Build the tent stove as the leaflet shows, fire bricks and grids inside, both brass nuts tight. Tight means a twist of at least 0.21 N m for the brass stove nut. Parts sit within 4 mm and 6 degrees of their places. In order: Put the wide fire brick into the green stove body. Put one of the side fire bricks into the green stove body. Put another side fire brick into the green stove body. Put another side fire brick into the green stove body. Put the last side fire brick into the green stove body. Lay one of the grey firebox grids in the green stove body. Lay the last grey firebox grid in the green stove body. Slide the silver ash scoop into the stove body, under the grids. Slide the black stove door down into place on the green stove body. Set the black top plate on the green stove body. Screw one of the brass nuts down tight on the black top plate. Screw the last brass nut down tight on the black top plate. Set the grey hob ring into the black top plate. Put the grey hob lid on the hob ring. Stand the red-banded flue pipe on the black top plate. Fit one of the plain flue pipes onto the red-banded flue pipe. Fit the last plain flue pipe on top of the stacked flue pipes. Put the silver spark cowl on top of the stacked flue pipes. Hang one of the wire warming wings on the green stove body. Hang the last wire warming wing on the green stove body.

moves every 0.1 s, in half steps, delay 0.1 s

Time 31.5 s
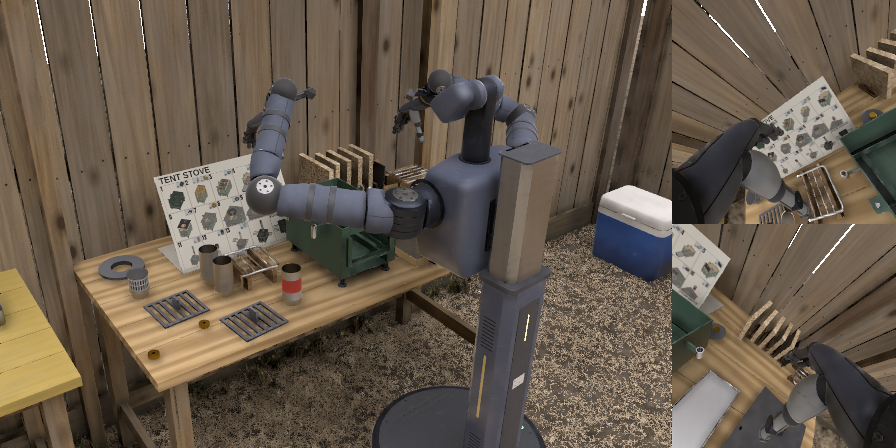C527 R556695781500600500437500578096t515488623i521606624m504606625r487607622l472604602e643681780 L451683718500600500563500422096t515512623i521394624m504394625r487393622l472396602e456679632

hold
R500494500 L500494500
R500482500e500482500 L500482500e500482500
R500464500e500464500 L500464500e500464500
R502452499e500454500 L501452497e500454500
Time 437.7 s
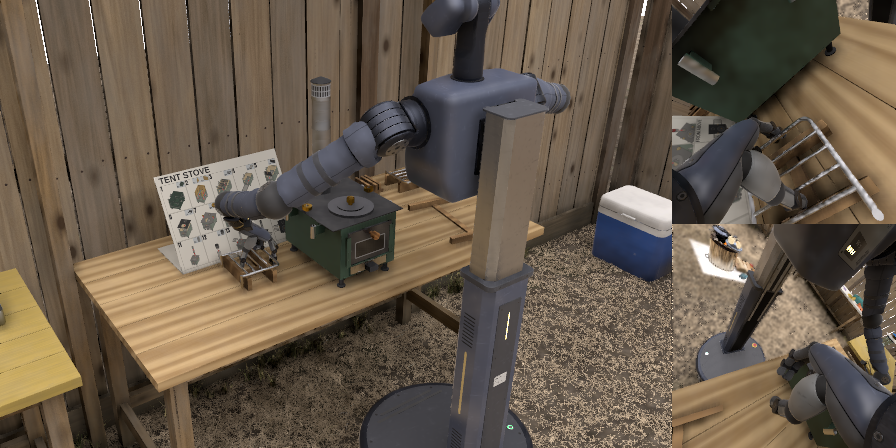C527 R584702751501600499473499404032t515523624i524570625m506570625r490540566l478539559e663661768 L440770709489599493416487447088t515505624i524402626m506401626r490460566l478461559e461687642

hold
Li500511500m500511500
Lt500492501i500501500m500502500
Lt501475502i499506500m500507499r500499498l501500498
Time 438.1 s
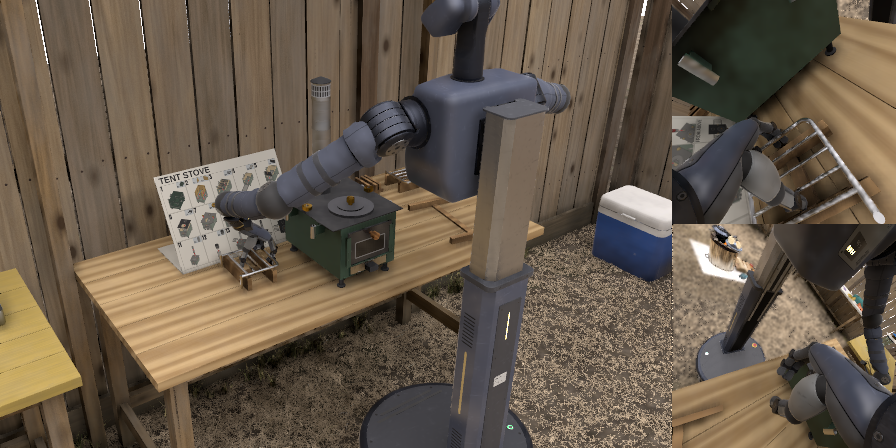C527 R584702751501600499473499404032t515523624i524570625m506570625r490540566l478539559e663661768 L440770709489599493416486447077t515506624i524413625m506414625r490460566l478461559e461687642

Lt502460499i499513499m500512497r500500497
Lt502459497i498520499m500514497r500500497l501500497
L502496499t503460495i498527498m500513498r500500497
L502480499500500500500r500500497l501500498
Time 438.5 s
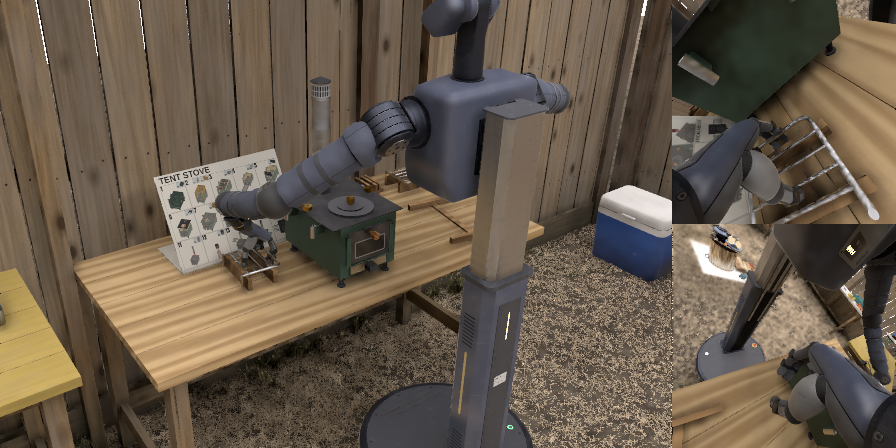C527 R584702751501600499473499404032t515523624i524570625m506570625r490540566l478539559e663661768 L440770709488599493416486447066t514497625i524410624m506421623r490460563l479461557e461687642

L500458500500498500500r500500497l500500498
L500430500500496500500i498524499r500500497l500500498
L502412499500490500500
L503426496500478500500t504460495i498523499m499509499r500499497l500499498
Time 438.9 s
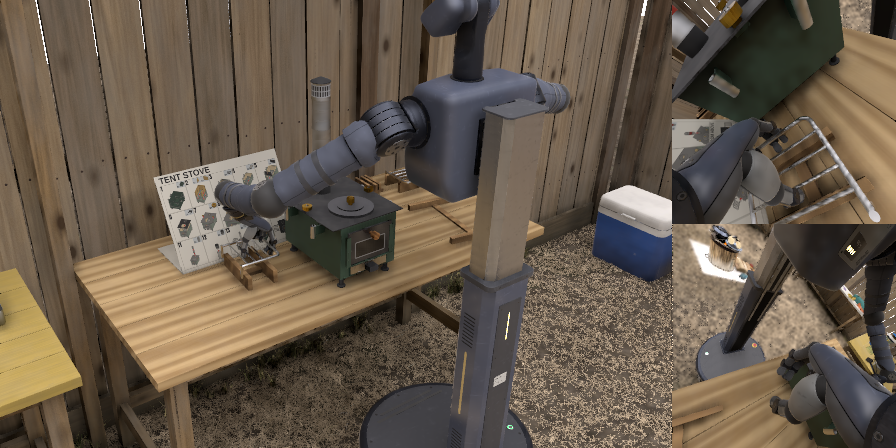C527 R584702751501600499473499404032t515523624i524570625m506570625r490540566l478539559e663661768 L440759709488599492417486445065t514498625i524413624m507423623r490460559l479461554e458684638

L505452496500468500500e487474458
L506468495499462498500e490478460
L505468496499460498500r500499499l500499499
L506468495500462500500
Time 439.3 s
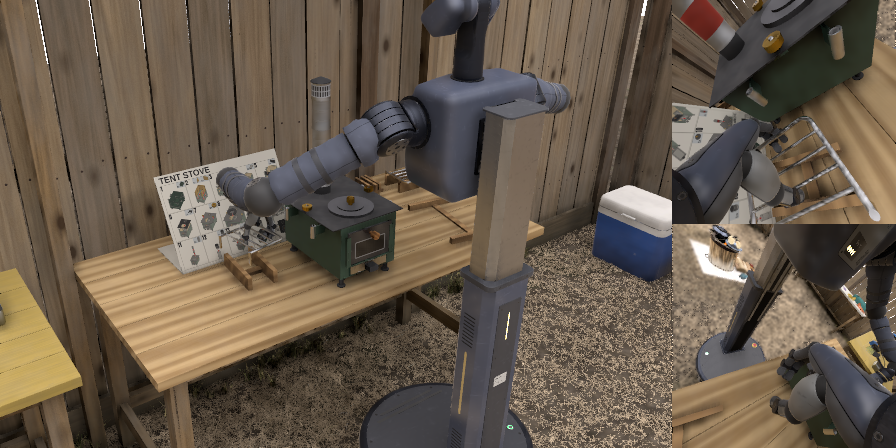C527 R584702751501600499473499404032t515523624i524570625m506570625r490540566l478539559e663660768 L441749708491599489433486427065t515498625i524413624m506423624r490459557l478460552e455678628

L506468495500462500500
L506468495500462500500m500509498r499499499l500499499
L505468496497462499500
L505468496497462499500
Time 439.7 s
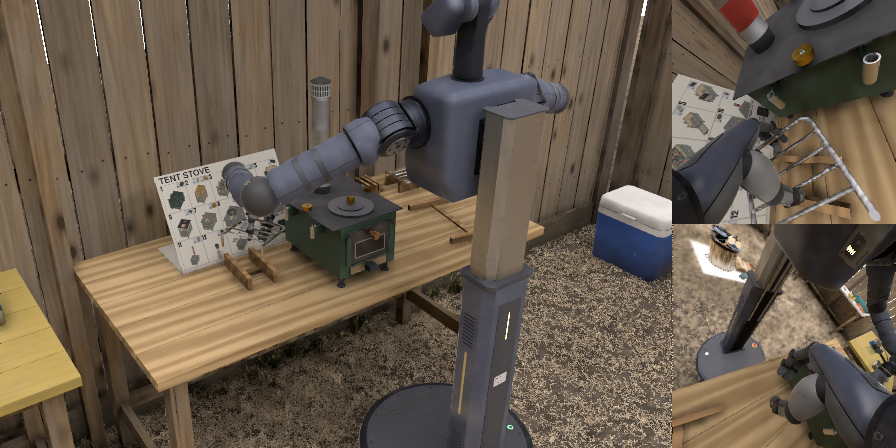C527 R584702751501600499473499404032t515523624i524570625m506570625r490540566l478539559e663661768 L442743706494599487456486411065t515498625i524413624m506423624r490458556l478458551e455674620

L505468496500460500500
L506468493500460500500
L506466493500462500500
L505466496500462500500
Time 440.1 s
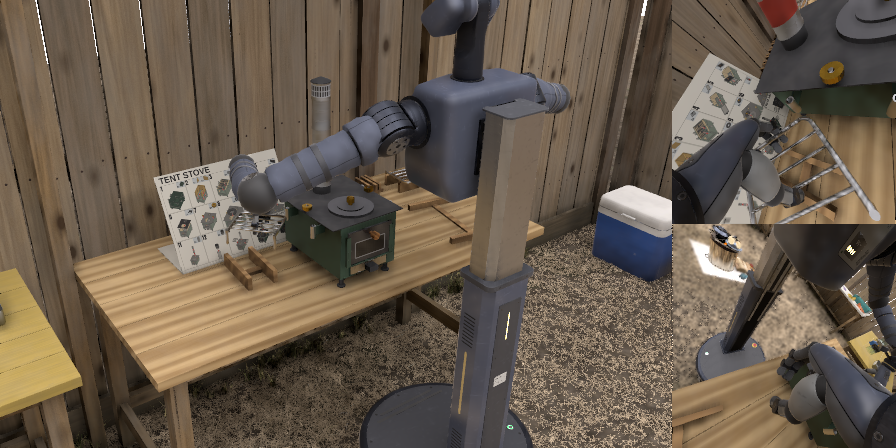C527 R584702751501600499473499404032t515523624i524570625m506570625r490540566l478539559e663661768 L443736705499599485484485402065t515498625i524413624m506423623r490458556l478458551e454669614

L506468495499462498500
L506468495499460498500
L506468493499460498500
L504468494499462498500
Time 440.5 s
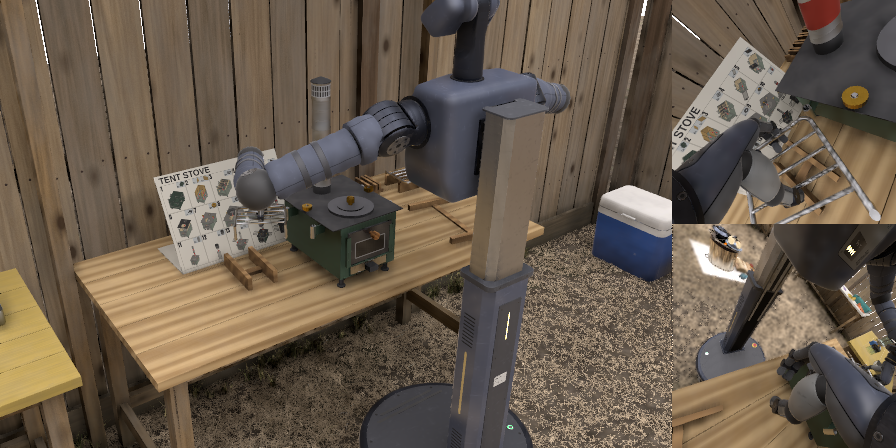C527 R584702751501600499473499404032t515523624i524570625m506570625r490540566l478539559e663661768 L445729704504599486513486402065t515498625i524413624m506423623r490458556l478458551e454665610

L506468493499462498500
L506468495500462500500
L506468495500460500500
L506468493499460498500
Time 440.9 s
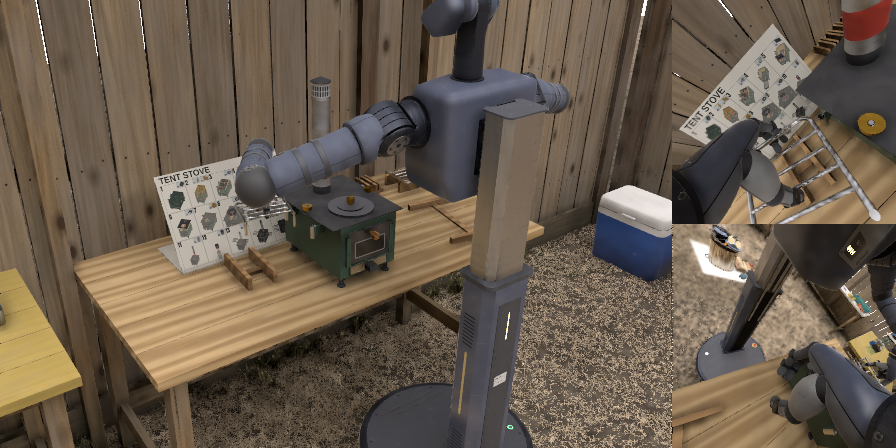C527 R584702751501600499473499404032t515523624i524570625m506570625r490540566l478539559e663661768 L446723703508599488540486409065t515498625i524413624m506423623r490458556l478458551e454662607

L506468493499462498500
L504468494499462498500
L506468493500462500500t505461495r500499500
L506470495500462500500
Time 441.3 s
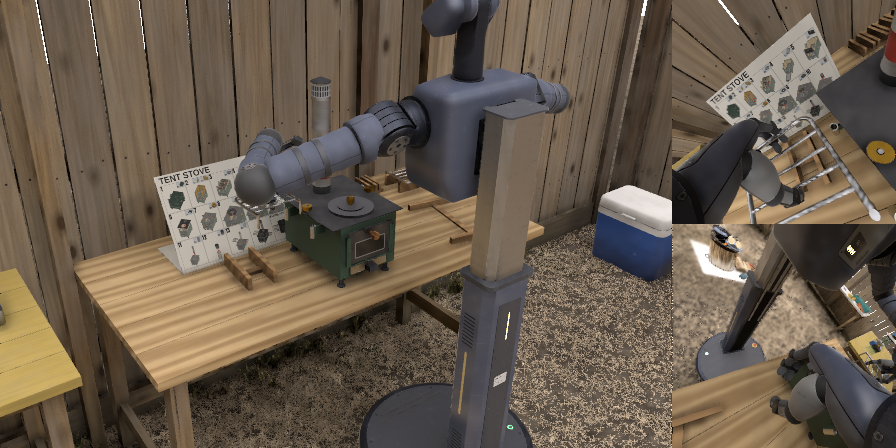C527 R584702751501600499473499404032t515523624i524570625m506570625r490540566l478539559e663661768 L447716702512599491564485425065t515498625i524413624m506423623r490458556l478458551e454661606

L506472495499462498500
L506476495499462498500
L506482493499460498500
L507488492500462500500e497508517
